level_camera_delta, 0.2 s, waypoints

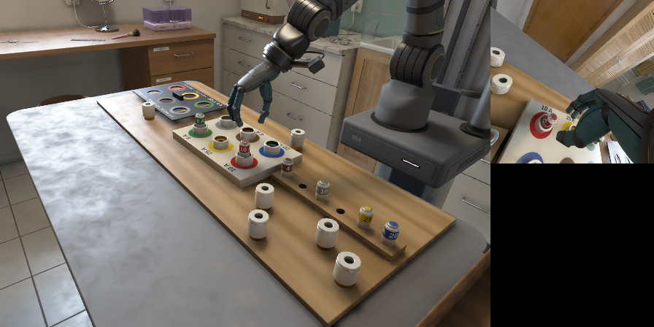R 23 282 641, 0 100 0, -96 0 -27, 33, tips 13 17 105, 20 62 106, 5 62 106. Base. Camera 408, 2 52 86, 100 -4 0

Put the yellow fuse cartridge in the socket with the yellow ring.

R560498442500496500500t500500500i500500500m500500500 B500500500
